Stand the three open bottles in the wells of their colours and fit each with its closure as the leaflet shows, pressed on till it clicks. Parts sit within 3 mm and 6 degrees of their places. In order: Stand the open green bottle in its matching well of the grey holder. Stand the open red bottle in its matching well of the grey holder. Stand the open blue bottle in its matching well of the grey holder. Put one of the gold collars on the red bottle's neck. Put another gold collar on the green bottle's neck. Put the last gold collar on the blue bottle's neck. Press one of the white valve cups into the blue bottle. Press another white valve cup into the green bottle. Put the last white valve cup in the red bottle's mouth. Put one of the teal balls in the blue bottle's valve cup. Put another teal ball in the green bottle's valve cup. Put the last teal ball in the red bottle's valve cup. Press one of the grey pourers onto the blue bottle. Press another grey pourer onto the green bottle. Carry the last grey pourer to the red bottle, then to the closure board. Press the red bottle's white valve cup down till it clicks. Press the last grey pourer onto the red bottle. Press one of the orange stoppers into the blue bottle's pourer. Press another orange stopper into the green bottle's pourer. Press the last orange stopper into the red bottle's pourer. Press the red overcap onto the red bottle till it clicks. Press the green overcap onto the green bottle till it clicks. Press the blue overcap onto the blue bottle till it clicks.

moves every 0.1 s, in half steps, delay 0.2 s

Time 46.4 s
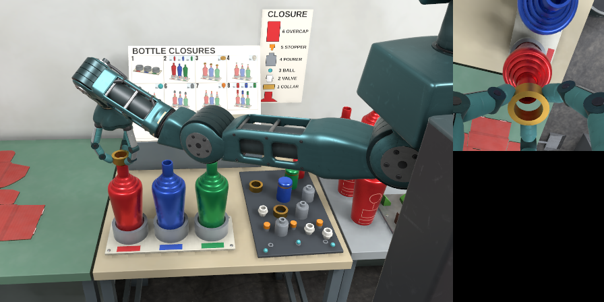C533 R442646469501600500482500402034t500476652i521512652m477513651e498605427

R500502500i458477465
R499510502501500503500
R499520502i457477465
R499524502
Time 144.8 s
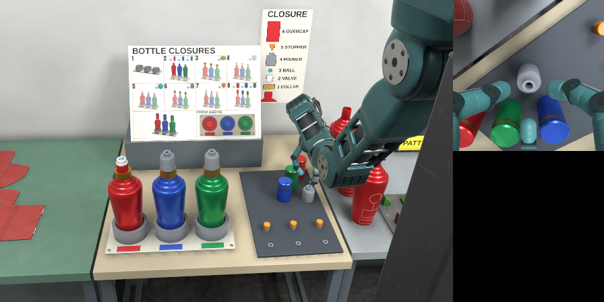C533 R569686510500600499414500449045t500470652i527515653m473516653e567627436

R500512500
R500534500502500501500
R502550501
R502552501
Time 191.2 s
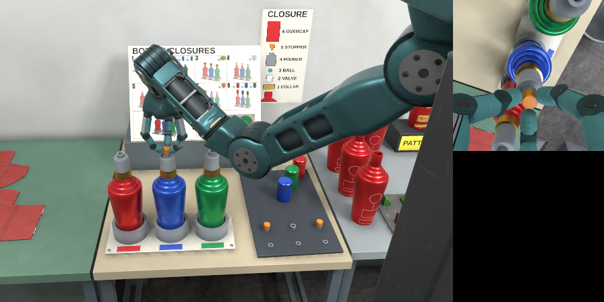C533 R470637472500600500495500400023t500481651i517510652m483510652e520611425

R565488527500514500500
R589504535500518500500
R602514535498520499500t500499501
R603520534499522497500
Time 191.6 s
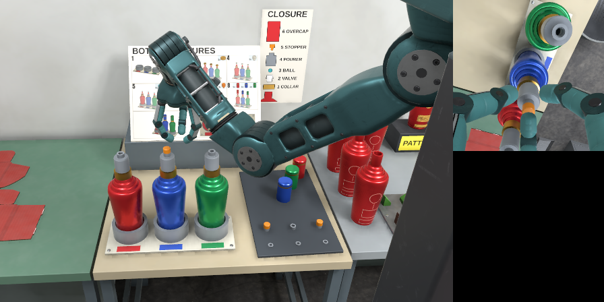C533 R486634478499600500484500401027t500478652i519511653m481511653e525614428

R601528527501522498500
R599536520501522498500
R598544511500522500500
R597550506500522500500
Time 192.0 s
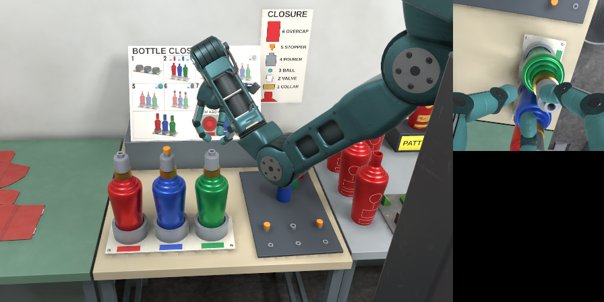C533 R508641483500600500468500405028t500477653i519511653m481511653e538622429

R593554501501520498500
R592558498501520498500
R589562495501520498500
R587562492500520500500
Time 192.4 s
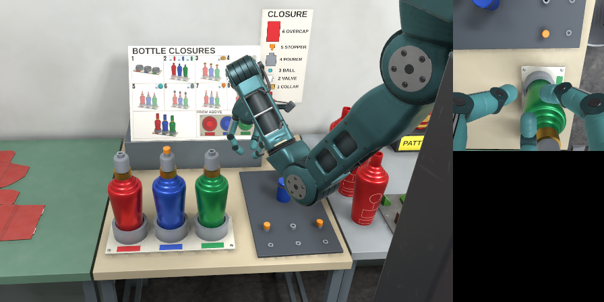C533 R529653483500600500453500412028t500477653i519511653m481511653e552630424

R588564490500520500500
R588564490501520498500
R586564490501520498500
R585564492500522500500
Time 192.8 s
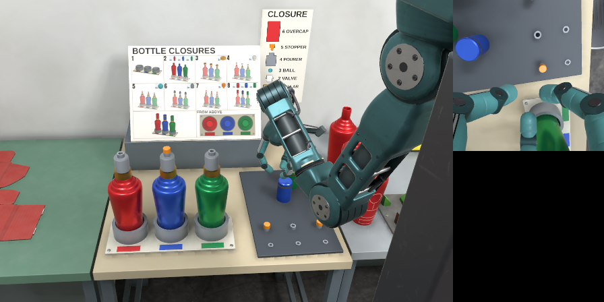C533 R548668482500600500440500420028t500477653i519511653m481511653e564636414

R585564492500522500500
R584562491501520498500
R575556492501516498500
R560546493501514498500
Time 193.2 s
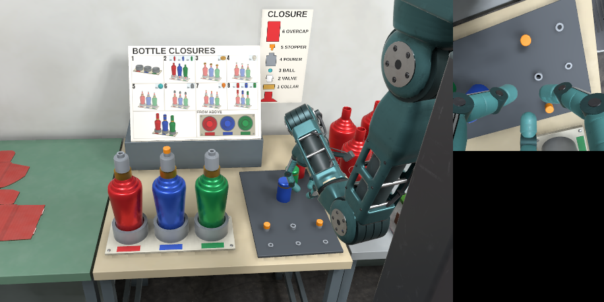C533 R566681480500600500428500430028t500477653i519511653m481511653e571638406

R533524497
hold
hold
hold
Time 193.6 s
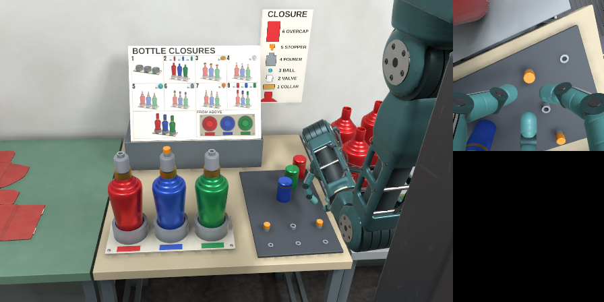C533 R573686479500600500425500434028t500477653i519511653m481511653e573639403

hold
R500526500
R500554500
R501566498
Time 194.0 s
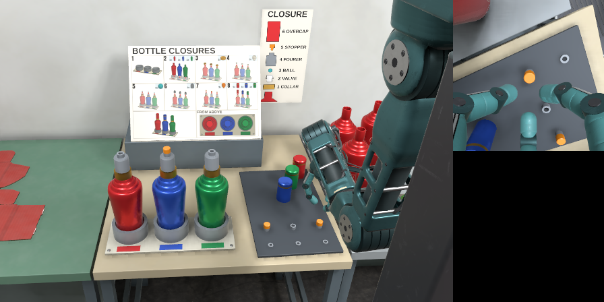C533 R572690479500600500425500433028t500477653i519511653m481511653e573639403

R501562498500500500500t500504500i497498500m503498500
R501548498t500506500i495497500m505497500
R500532500t500506500
R500516500t500506500i495497500m505497500
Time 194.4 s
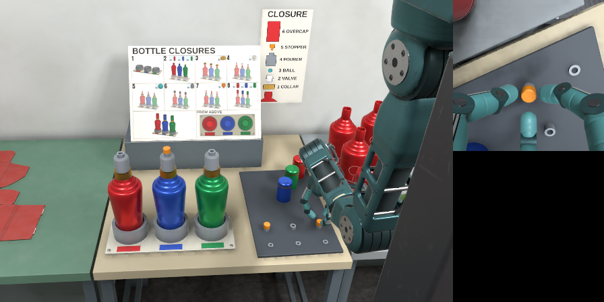C533 R573701479500600500425500433023t500481653i517510653m483510653e573639403

Rt500506500i495497500m505497500
Rt500504500i499500500m503499500
Rt500514492i482490489m518490489
Rt500527482i467481472m533481472
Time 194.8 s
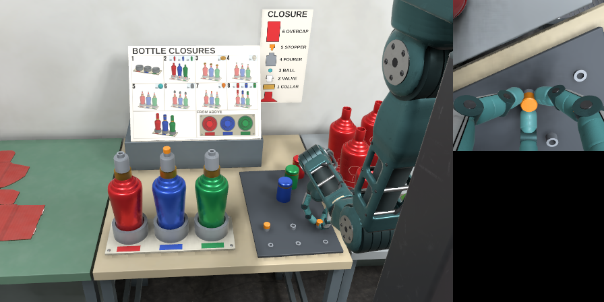C533 R573703479500600500425500433015t500485654i514508653m486508654e573639403

Rt500535472i458476457m542476456
R500496500t500534474i459477459m541477459
R500480500
R494460500499498502500
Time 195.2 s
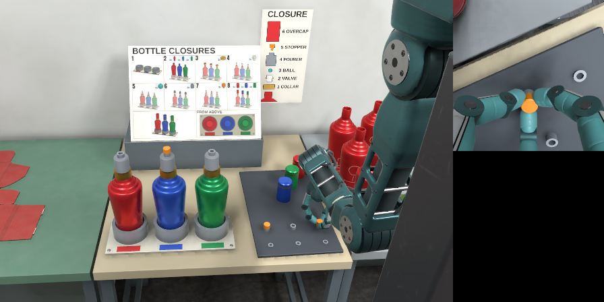C533 R573703479500600500425500433010t500488651i512507652m488507652e573639403

R474442502499490502500
R453432501498480499500
R435426499498472499500
R427426498500470500500
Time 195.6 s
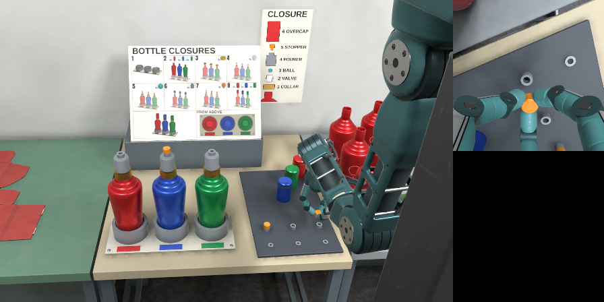C533 R567691479500600500431500428010t500488651i512507652m488507652e572639403

R425426497500468500500
R425426495500468500500
R425426495499468502500
R424424495497468501500
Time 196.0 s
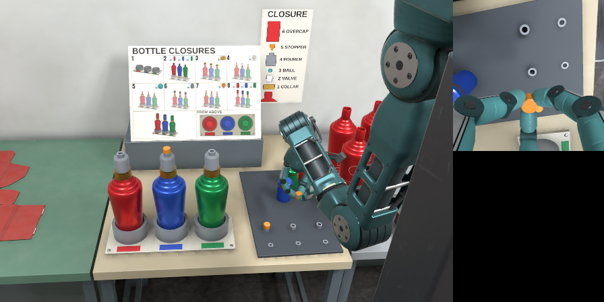C533 R549673478501600501452501412010t500488651i512507652m488507652e569638406

R424424495497468501500
R424426495499470502500
R425426495500470500500
R424426495498470499500
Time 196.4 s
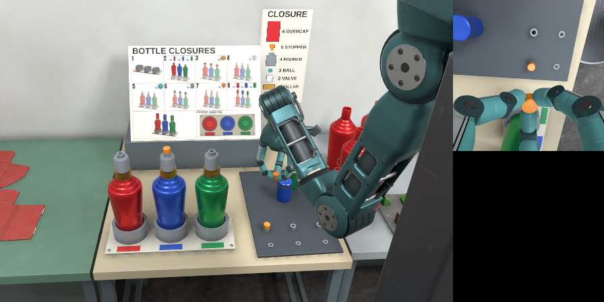C533 R534658477500600500472500404010t500488651i512507652m488507652e561636414

R422430494497470501500
R417436495499470502500
R413444495500470500500
R408454496500470500500
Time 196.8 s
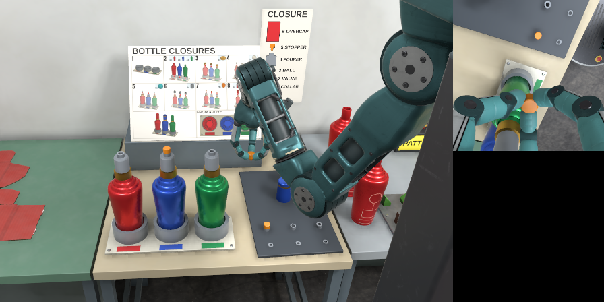C533 R517643475500600500494500400010t500488651i512507652m488507652e549630422

R415476496499474502500
R432494495499480502500
R461500497499488502500
hold
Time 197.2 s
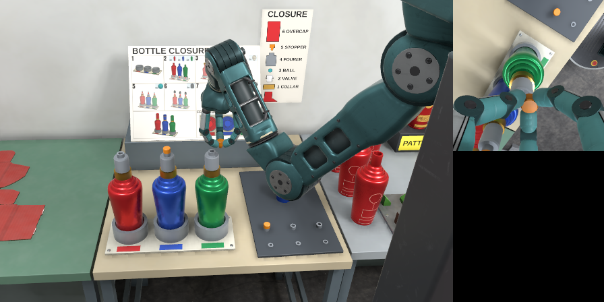C533 R498637474501600500515500401010t500488651i512507652m488507652e538624425

hold
hold
Ri459478460m541478459
R500502500
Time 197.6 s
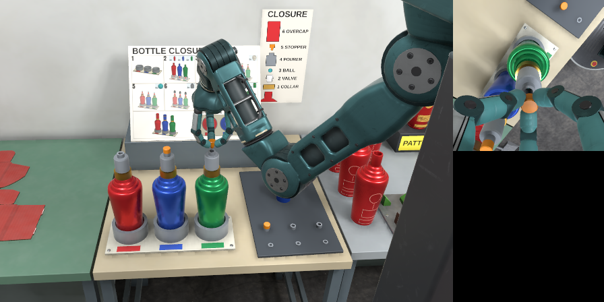C533 R497637474500600500516500401010t500488651i512507652m488507652e537623425

R499514502
R497524501
R500526500t500532476i459478460m541478459
R500524500i459478460m541478459
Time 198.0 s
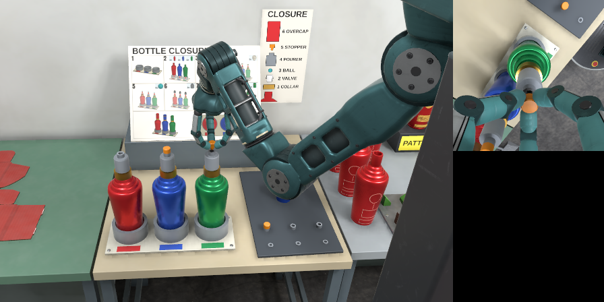C533 R497639474500600500516500401010t500488651i512507652m488507652e538624425

R500522500i459478460m541478459
R501526498i459478460m541478459
R500526500i459478461m540478460
Rt500533475
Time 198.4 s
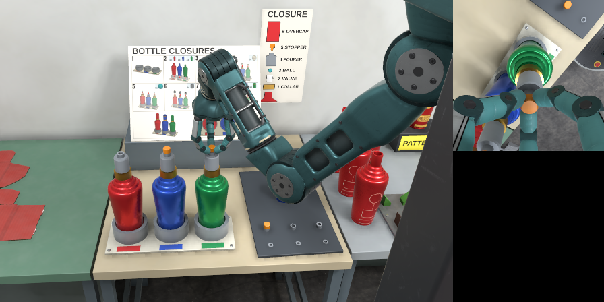C533 R497641474499600501516501401010t500488651i512507651m488507651e539625424

R500516500
R500508500
R500500500499500497500
R500494500
